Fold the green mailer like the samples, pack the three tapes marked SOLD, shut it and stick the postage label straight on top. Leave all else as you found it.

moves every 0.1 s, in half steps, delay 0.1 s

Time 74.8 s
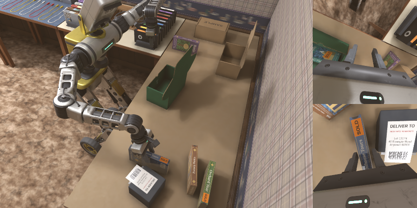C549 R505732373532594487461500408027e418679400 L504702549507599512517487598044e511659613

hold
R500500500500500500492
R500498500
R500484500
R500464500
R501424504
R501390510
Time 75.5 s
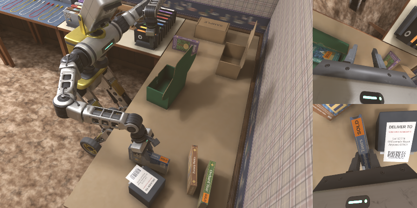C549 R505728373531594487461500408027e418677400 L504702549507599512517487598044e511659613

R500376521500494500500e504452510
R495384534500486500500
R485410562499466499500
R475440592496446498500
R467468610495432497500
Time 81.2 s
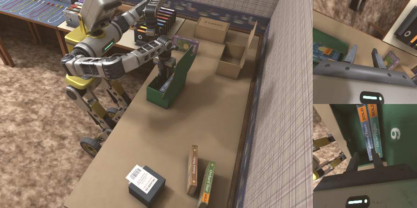C549 R520711486505600504585498447037e463657436 L504703549507599512517487598044e511660613

R444500384498518504500
R445506385499518501500
R445508385499518501500
R444508387499518501500e416512436
R445506385500518500500e414512446
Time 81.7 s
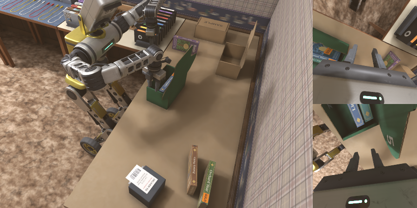C549 R505709456500600500576500435037e445658416 L504702549507599512517487598044e511660613

R447504387500518500500
R447506387499518501500
R447506387499518501500
R447506387500518500500
R445506385500518500500e429520481
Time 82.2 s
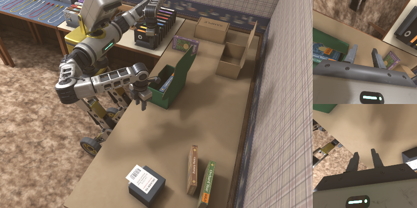C549 R489711422500600500562500422037e417665403 L504702549507599512517487598044e511660613

R442506388499518501500
R439506391497516503500
R429504397497514505500
R417502405497512508500
R407500411494508511500
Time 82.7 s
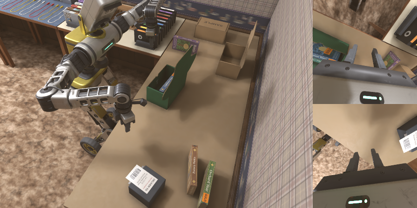C549 R474712396498600500551501414037e404670400 L504702549507599512517487598044e511660613

R400500418492506512500
R396498424494506514500
R395496425494504514500
R400498428494504514500
R407498433492504512500
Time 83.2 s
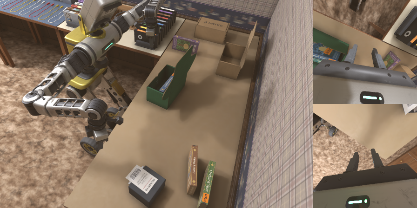C549 R447712374488599495546502411037e388677401 L504702549507599512517487598044e511660613

R414498437492504512500e470508508
R420498440494504511500e473498508 Le499496499
R422498443494504511500e477498510
R414496437494504511500e480502507 Le499500499
R405496430494504514500e486508505
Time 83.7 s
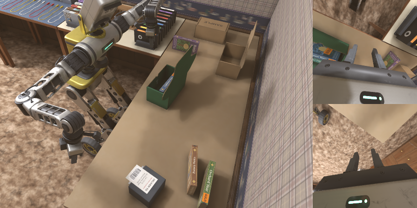C549 R422712357476597491542501409037e379680403 L504702549507599512517487598044e511659613

R399498427492504515500e491514502
R395496425492504515500e494510503
R394496423492504515500e500502497
R395496422492504515500e509496495
R406496431492504512500
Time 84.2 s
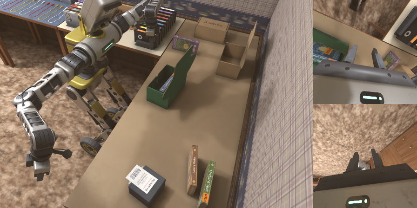C549 R394711337464592487538502407037e379681404 L504702549507599512517487598044e511659613

R436496453494504508500
R467496473495502507500
R491498487
hold
R501498499
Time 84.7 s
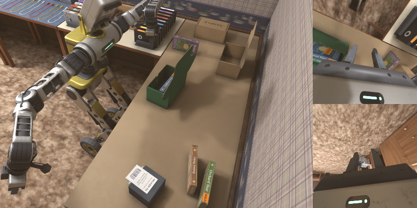C549 R382711329458590485536501407037e381679403 L504702549507599512517487598044e511659613

hold
B499500497
B499500487
B500500470
R497500500 B501500453
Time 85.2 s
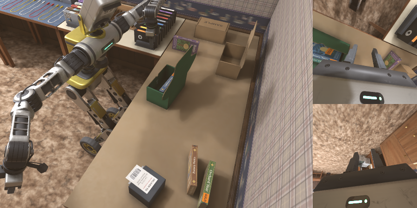C549 R377710330458590486533501406037e379679403 L505702547507599512519487597044e512659611

L500500497 B500500441
R497500500 B500500435
R497500500 B500500434
B500500439
B500500450
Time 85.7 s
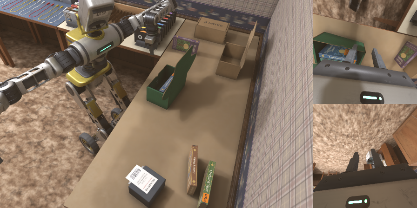C549 R329711346456590496510501400037e349679418 L507702525510599510542487590044e530659585

R501500501 B500500466
R504500499500500500500 L501500501 B500500484
R506498497 B507500497
B521500501
B537500501
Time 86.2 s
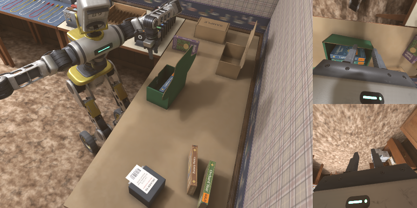C549 R321710350456590499503500400037e344679420 L508702518511599509548487587044e536659575

L503502497 B547500500
B549500500
B541500500
B527500500
B510500501
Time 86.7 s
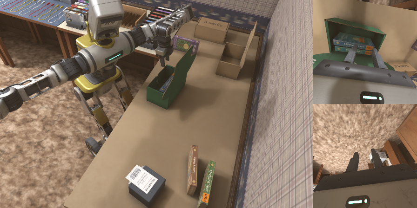C549 R336711334456590499503501400037e358679406 L524703502510599509548487587044e550659562

B500500505
B497500513
B499500522
R504500499 B500500530
B501500538
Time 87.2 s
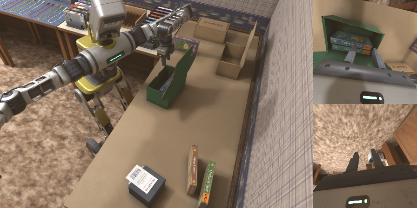C549 R345711329456590497508501400037e364679401 L524702506510599510544487589044e550659564

R501500499 B500500546
R501500499500498500500 B500500553
L500500503 B500500559
B501500564
R501500499 B500500570
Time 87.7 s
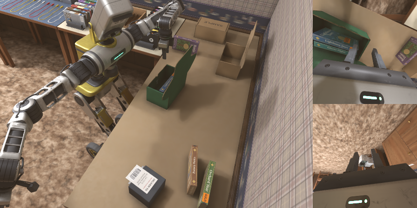C549 R381711315458590489527501404037e384679390 L523702523508599511526487596044e538659583

B500500574
B500500578
R501500501 B500500581
B500500583
L500500500500498500500 B500500584
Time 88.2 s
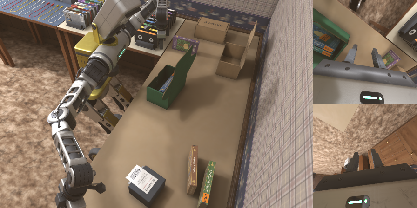C549 R439711307462590477553501415037e419679380 L517702547505599513498487599044e514659609

L500500500 B500500584
R501500499 B500500584
B500500583
B500500580
B500500577
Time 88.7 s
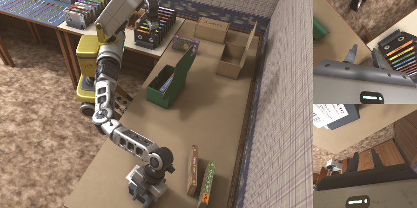C549 R502711318471590467577501436037e461679382 L501702570500599514467487594044e480659628

B500500573
B500500569
R497500500 B500500563
B500500557
R499500499 B500500551
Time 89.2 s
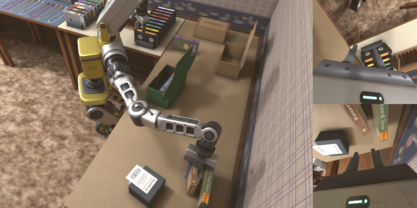C549 R548711341481590460591501458037e493679392 L484702584497599513444487582044e448659635

B500500544
B500500536
R499500499 L501500499 B500500528
B500500520
R499502499 L501500499500502500500 B500500511
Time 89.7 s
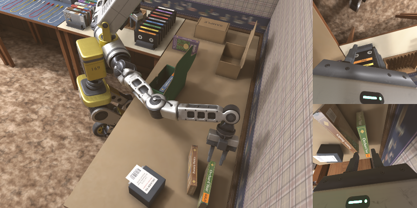C549 R570710358486590458596501471037e511679402 L473702590495599513433487574044e429659635

R497502497
hold
hold
hold
R489518472500504500511
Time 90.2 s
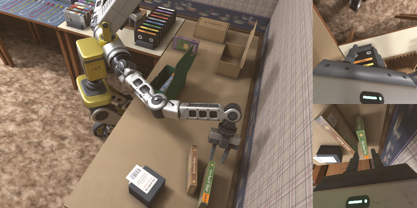C549 R572711359487590458596501472037e512679403 L473702590495599513433487573044e426659635

R476538443500506500500
R471548429500508500500
R474550435500506497500
R481560455499504499500
R489572475
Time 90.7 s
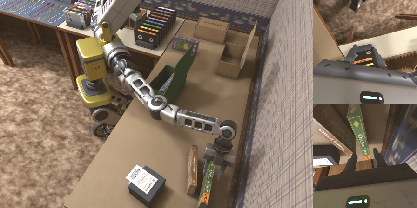C549 R566721345486590459594500467048e512681403 L473702590495599513433487573044e426659635

R498558489
R500538497
R501516501
hold
R500500500
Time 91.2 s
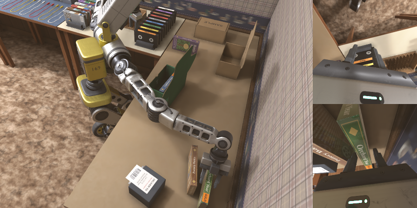C549 R565732343485590458594500466048e511684402 L473702590495599513433487573044e426659635

hold
R500500500500502500471
hold
R500500500500500500500
hold
hold
